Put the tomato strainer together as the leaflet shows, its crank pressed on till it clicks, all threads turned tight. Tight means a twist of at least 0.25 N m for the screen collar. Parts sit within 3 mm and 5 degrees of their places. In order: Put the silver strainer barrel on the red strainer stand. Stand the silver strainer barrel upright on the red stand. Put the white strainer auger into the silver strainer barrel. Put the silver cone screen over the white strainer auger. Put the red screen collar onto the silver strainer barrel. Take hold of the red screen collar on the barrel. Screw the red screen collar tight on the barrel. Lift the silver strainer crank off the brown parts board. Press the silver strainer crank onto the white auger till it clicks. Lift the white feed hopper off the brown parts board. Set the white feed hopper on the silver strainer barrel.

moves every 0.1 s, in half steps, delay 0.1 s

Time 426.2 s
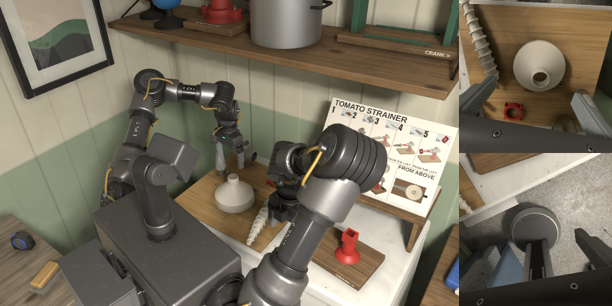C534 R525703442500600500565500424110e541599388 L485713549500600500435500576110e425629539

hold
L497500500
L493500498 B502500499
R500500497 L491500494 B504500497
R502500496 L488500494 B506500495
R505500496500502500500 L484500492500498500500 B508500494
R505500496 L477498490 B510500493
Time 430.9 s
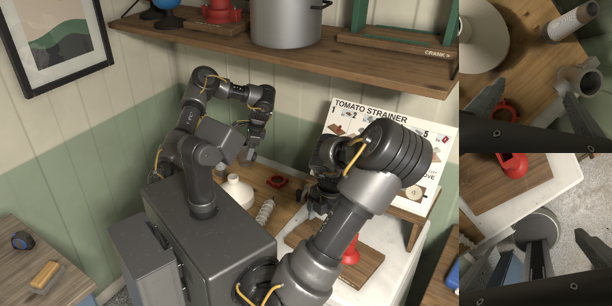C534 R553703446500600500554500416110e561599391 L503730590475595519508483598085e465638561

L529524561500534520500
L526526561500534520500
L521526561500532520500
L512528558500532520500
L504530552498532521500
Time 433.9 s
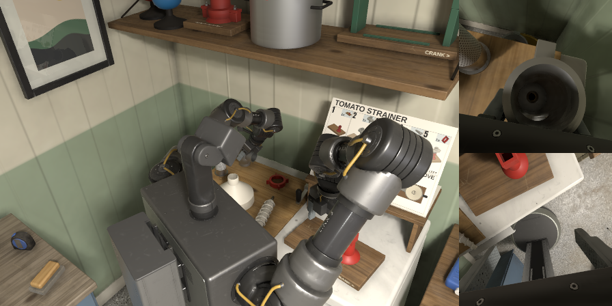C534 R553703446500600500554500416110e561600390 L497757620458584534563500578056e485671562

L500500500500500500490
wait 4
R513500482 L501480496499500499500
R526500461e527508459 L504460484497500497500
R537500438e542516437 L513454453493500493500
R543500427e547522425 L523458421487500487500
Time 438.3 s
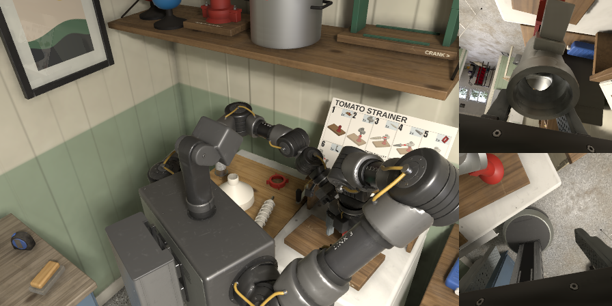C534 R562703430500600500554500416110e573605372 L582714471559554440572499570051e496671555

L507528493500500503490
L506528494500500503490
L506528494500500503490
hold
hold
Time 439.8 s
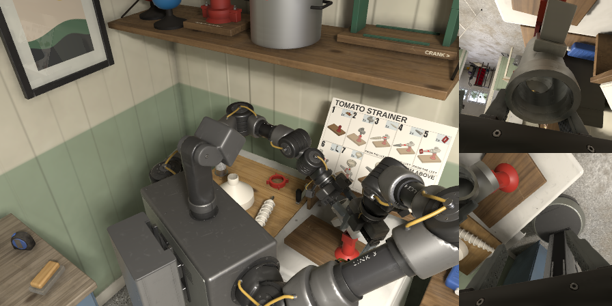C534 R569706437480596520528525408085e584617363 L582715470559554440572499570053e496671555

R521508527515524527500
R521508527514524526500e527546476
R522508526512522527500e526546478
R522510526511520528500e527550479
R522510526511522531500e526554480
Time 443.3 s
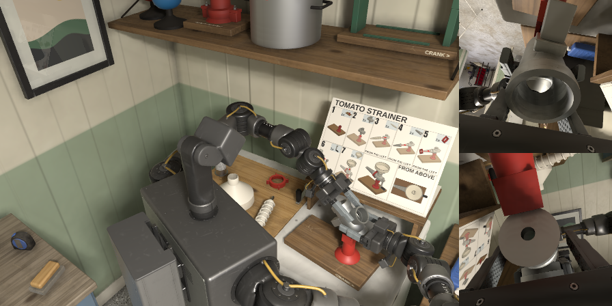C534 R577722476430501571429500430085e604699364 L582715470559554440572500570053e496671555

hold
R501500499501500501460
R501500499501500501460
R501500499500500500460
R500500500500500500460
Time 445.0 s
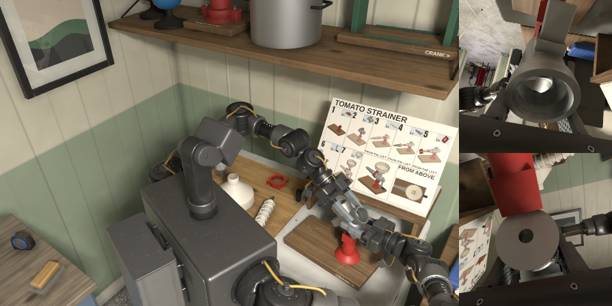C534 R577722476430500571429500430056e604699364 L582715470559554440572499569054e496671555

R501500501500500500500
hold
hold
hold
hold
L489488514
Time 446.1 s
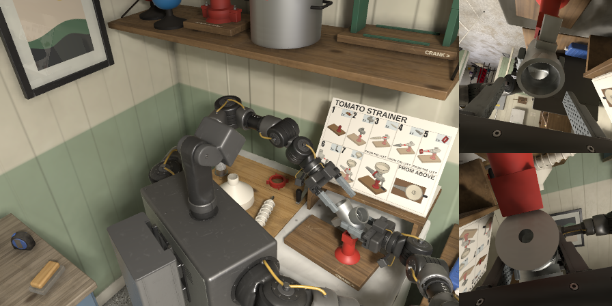C534 R577722477430501571429500430056e604699364 L573707480558555440572499569085e487667561

L445500529524514502500
L452520517528518503500
R501500499 L455530511532522505500
R501498499 L453534512532522505500
R501482499499500499500 L450534515532524505500
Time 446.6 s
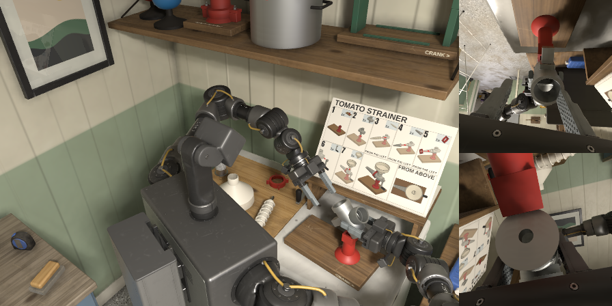C534 R577722477430501571429500430056e604699364 L559710486548569447582486555066e478658563

R501464499496500496500 L448532518531524506500
R500460500490500490500e510442499 L447534521531524506500
R500472497483500483500e510430499 L446534522530524505500
R501482496478500477500 L445538526530526505500
R503490494475500477500 L443540528528526506500
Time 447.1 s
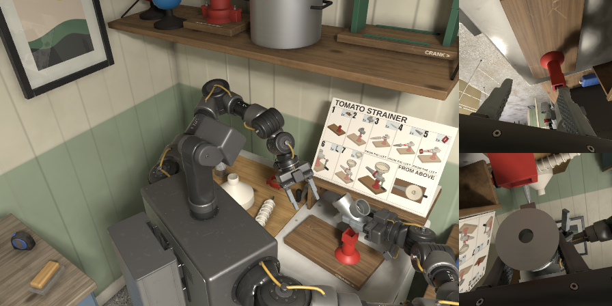C534 R577716476431511571428500430056e605689363 L547718490536583457591478534066e477651562

R503492494475498477500 L445542529527526507500
R504492496473498476500 L445542532527528507500
R504492496473500476500 L445544532525528509500e503490494
R504492496475500474500 L445544535525528509500
R504492493475500474500 L443546536525528509500
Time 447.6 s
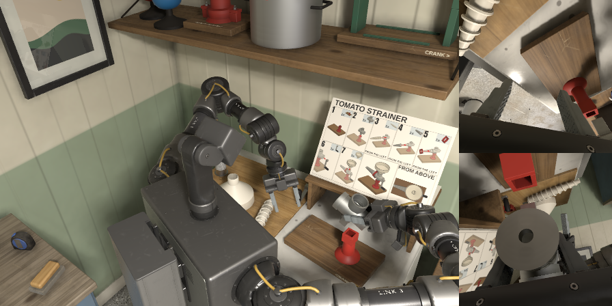C534 R578715475437545563429499430056e606670366 L531731499520594473598479501066e476649562

R507492493475500477500 L444546538524528510500
R507496493475500477500 L443548539523530512500
R506502494479500479500 L444548541523530512500
R501514496486500486500 L444546541523528512500
R500524497 L450540538521526510500e513506496
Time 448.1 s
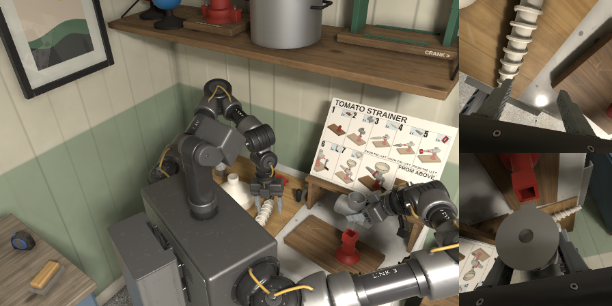C534 R580714474448568552428499430056e603653373 L518742509508599488596489475066e478651562

R500520497 L462530529515522510500
L474520520510514507500
L486510508506506503500
hold
L497500500
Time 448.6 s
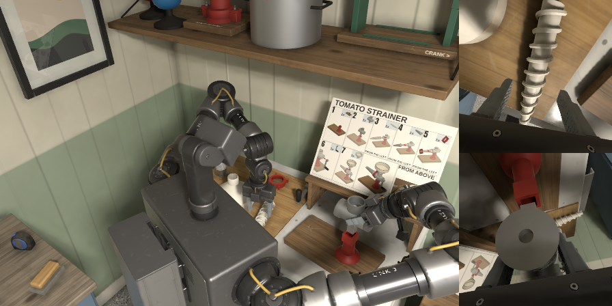C534 R580718473450570550428499430056e603653375 L509749515500600500591500458066e479653562

hold
R501500499
R501508499
R500518497
R499520499
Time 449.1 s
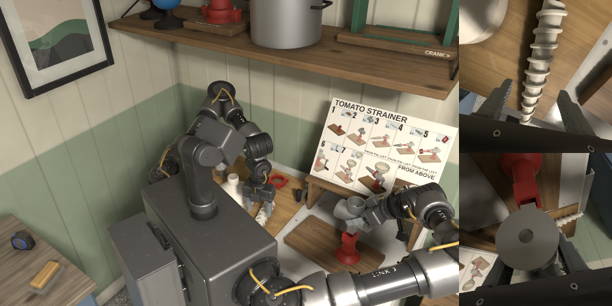C534 R580719473450570550428499430056e603654375 L509749516500600500591500459066e480653561

R499516499
R500508500
hold
hold
hold
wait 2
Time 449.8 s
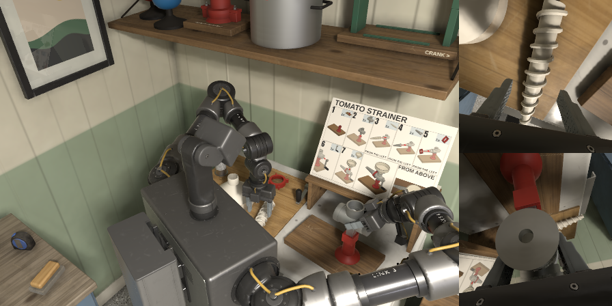C534 R580723473449570550429498430056e603656375 L509749515500600500591500459066e480653561

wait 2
R500510500
R500522500e501506504
R501530499
R501526499
R501516499
hold
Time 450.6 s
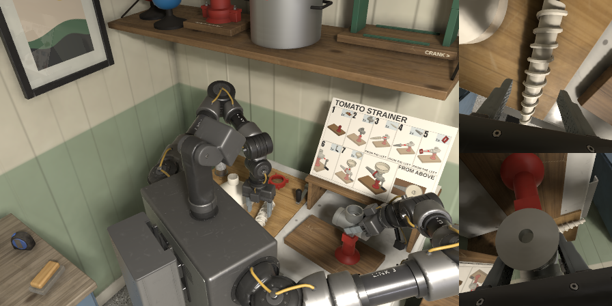C534 R580728473449570550429499430056e604658376 L509749515500600500591500459066e480653561

R500498500500502497500
hold
hold
R501500499500500500529
hold
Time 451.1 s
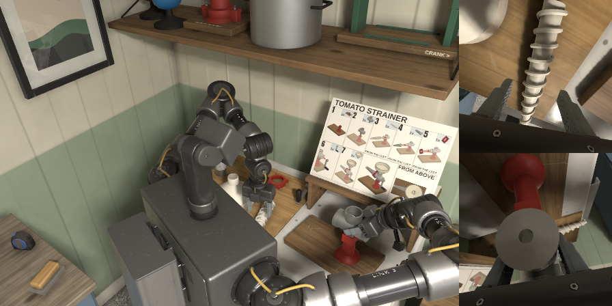C534 R580729473450571550428499430056e604659376 L509749515500600500591500459066e480653561

hold
hold
R500500500
hold
hold
hold
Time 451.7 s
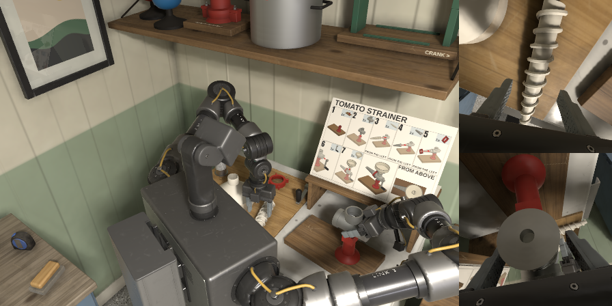C534 R580729473450571551428499431085e604658376 L509749515500600500591500459066e480653561

L500520500
L501540501500502503500
L501552501
L501552501
L500548500
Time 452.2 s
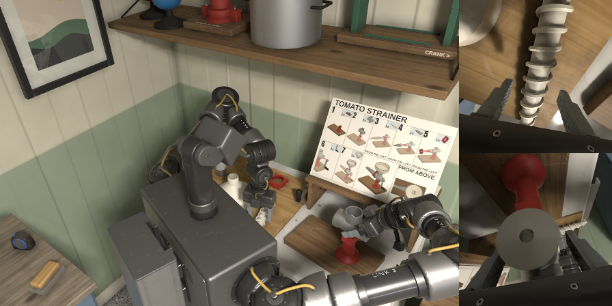C534 R580729473451571551428499431085e604658376 L509758516499600500591501458066e482659562

L500538500
L497522500
hold
hold
L500498500500500500460
L500498500500500500460
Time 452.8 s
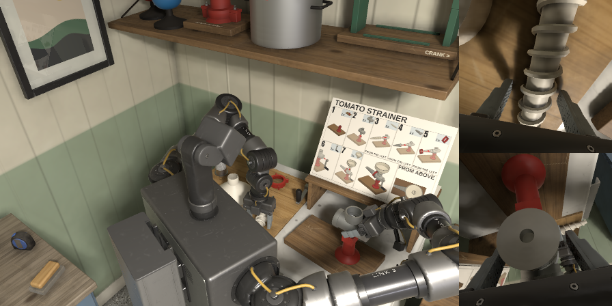C534 R580729473450571551428499431085e604658376 L509764516499600500591501458066e484666562

L500500500500500500460
L500500500500500500460
L500500500500500500490
L500500500500500500490
L500500500500500500490
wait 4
R511484489 L503478500501502499500
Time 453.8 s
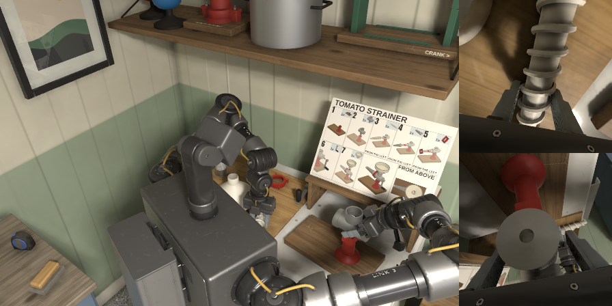C534 R580729473450571551428499431085e604658376 L509764516499600500591501458044e484666562

R524466476 L504458499501506499500e497460494
R536448462 L510454499503518497500e499456493
R537440452501498499500 L514464497506528494500e504468493
R527438451502490490500 L520472500507534493500e509476492
R509444452500484480500 L521478502509538494500e514478486
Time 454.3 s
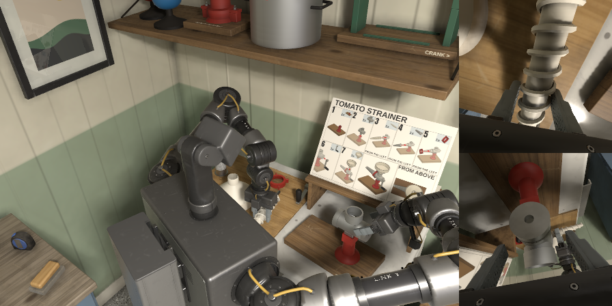C534 R587718465451571551429501430085e603653369 L512756516502600502583499445044e484659561

R488454456500478475500 L520482503509538494500
R476462459500474472500 L518480502509538494500
R473464462500472472500 L520478500510538496500
R473466462499474473500 L520480500511536497500
R473468462499474473500 L520480500510536496500
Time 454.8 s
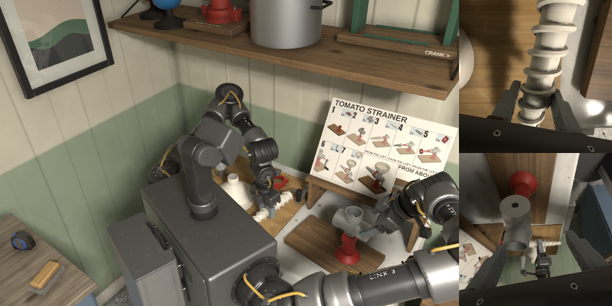C534 R584707455458580543445515418085e597638362 L516751516508599508562501422044e487654558

R473466462499470473500 L520480500510536496500
R472464463497470475500 L520480500511536497500
R472464463496470476500 L521478502513538499500
R473466462496470476500 L521478502513536499500e513470482
R476466462495468477500 L520480500511536497500e512456475
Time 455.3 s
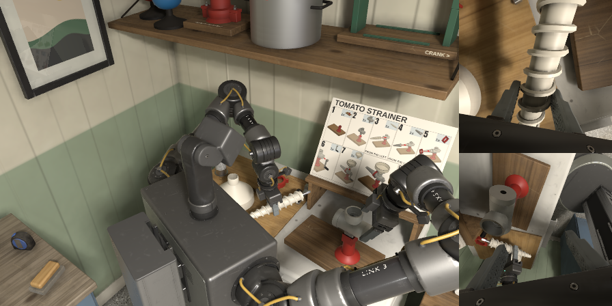C534 R577698444470590531475524406085e590625358 L522746516514598515529510405044e490650555

R475464460495468477500 L520480500513536499500e513458473
R473466462493468479500 L520478500513536499500
R473466462493468479500e453452493 L520478500514536500500
R475464463492468480500e451450492 L520478500514536500500
R473464462490468482500 L520480500514536500500
